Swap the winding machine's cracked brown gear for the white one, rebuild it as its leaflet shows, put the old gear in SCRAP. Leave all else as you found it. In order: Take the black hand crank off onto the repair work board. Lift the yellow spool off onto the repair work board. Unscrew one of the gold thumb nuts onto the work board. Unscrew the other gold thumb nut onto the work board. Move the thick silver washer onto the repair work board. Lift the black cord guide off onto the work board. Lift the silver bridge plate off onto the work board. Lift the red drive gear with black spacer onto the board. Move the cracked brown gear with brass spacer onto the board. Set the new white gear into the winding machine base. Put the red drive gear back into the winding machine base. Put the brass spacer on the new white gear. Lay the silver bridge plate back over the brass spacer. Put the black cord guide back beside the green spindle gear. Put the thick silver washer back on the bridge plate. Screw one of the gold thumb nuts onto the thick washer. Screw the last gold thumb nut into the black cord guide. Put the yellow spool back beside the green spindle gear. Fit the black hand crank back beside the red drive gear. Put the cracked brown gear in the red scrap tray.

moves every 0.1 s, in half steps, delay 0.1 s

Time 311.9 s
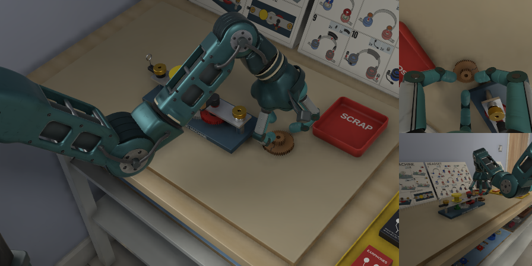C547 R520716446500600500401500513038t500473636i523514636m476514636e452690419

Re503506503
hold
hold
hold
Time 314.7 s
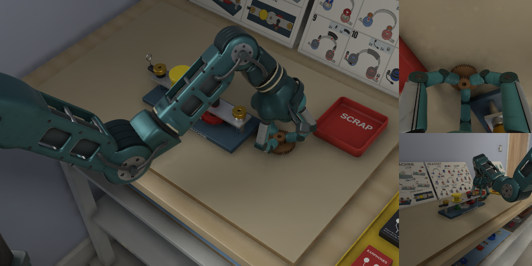C547 R520724446500600500401500513019t500479635i514508635m486508636e450693419

hold
hold
R503480500
R507460501500498500500
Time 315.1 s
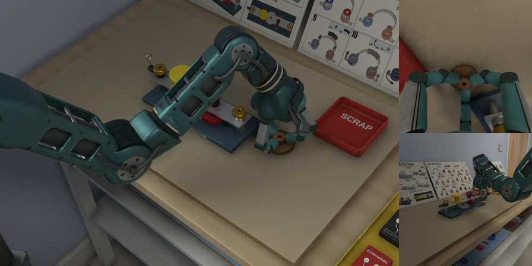C547 R520724446500600500401500513019t500479635i514508635m486508636e450693419

R530448505500494500500
R554452507500488500500
R577468511500482500500
R590486512500478500500
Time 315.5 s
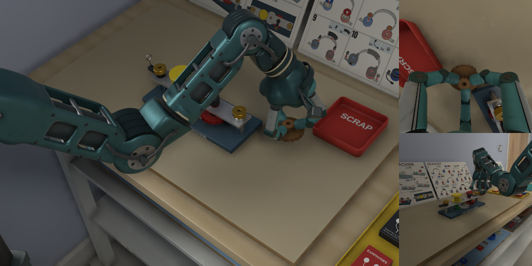C547 R526714447500600500400500508019t500479635i514508635m486508636e457688421

R596496514500476500500
R593500514500478500500
R583504514501480498500
R570504510503484497500
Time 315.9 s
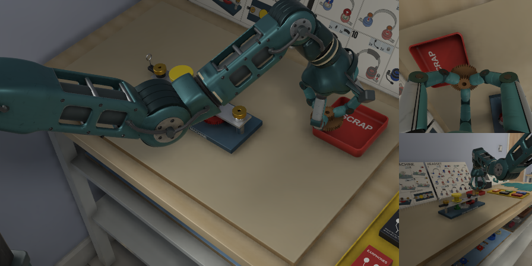C547 R545713450499600499400499492019t500479635i514508635m486508636e470673423

R549502508503488497500
R532500506500492497500
hold
R506500502
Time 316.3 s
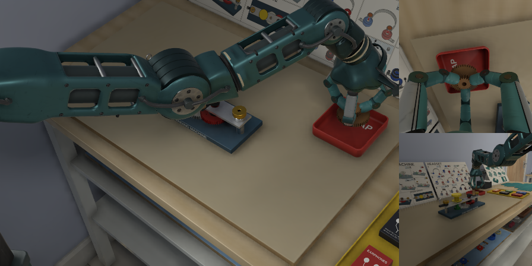C547 R556713451499600500401499483019t500479635i514508635m486508636e478660423

R500502500501500498500
hold
hold
hold
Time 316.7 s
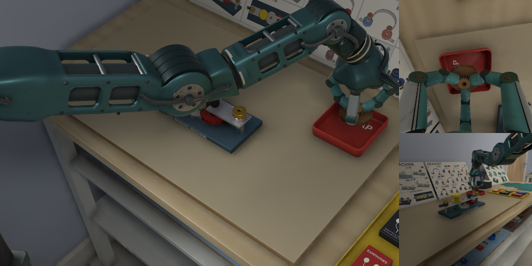C547 R557714452500600500402500482019t500479635i514508635m486508636e479660423

R503512497
R505526497
R505532497
R503532500
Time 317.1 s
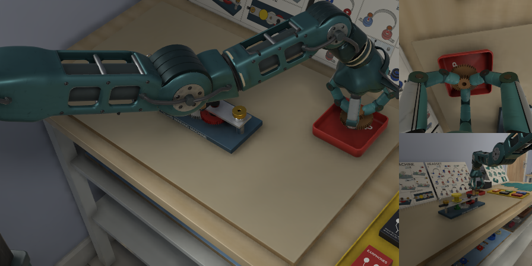C547 R558716451500600500402500482019t500479635i514508635m486508636e479659423

R500530500
R500524500
R500512500
R500504500
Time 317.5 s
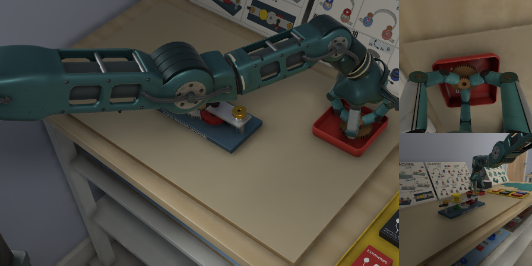C547 R558723451500600500402500482019t500479635i514508635m486508636e479658423

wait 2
Ri496497498m504498498
Rt500501499i499499499m501499499
Rt500499500i501500500m499500500
Rt500498500i501501500m499501500
Rt500498500i502501500m498501500
Rt500498500
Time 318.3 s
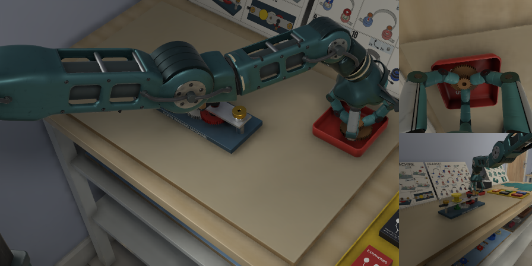C547 R558723451500600500402500482022t500477635i516509636m485509636e480658423

R500496500
R500482500t500500501i502501500m498501500
R500464500t500502501m497501501
R500446500i502501501
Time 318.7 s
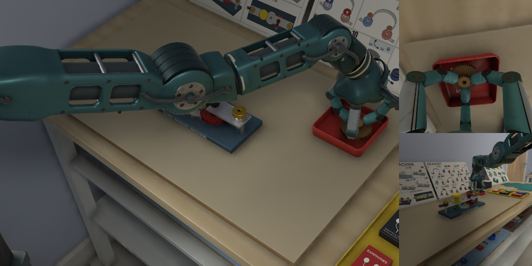C547 R558721451500600500402500483026t500476636i518510636m483510636e479659423

R500436500t500501500
R500436500
R500442500
R500456500
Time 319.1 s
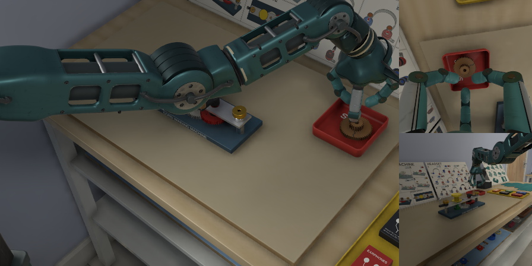C547 R558708451501600500402501482027t500478636i519511636m481511637e479658423

R500472500
R500488500
hold
hold
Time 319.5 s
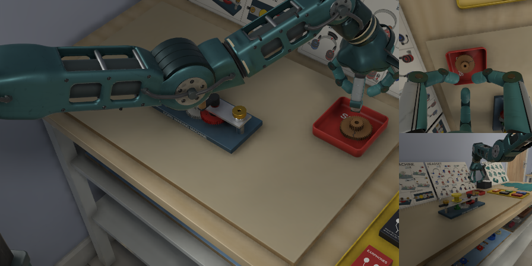C547 R558703451500600500402500482027t500478636i519511637m481511637e480657424

hold
hold
hold
hold
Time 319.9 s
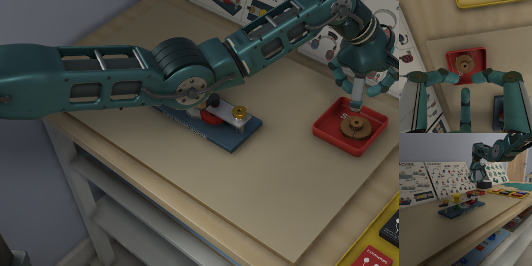C547 R558703451500600500402500482027t500478636i519511637m481511637e480656424

hold
hold
hold
hold
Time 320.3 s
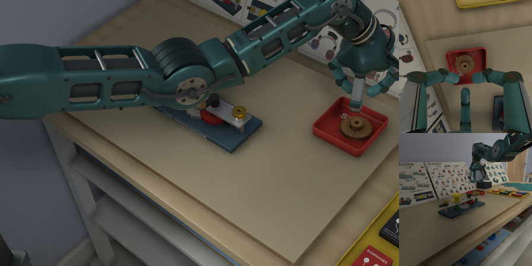C547 R558703451500600500402500482027t500478636i519511637m481511637e480656424

done
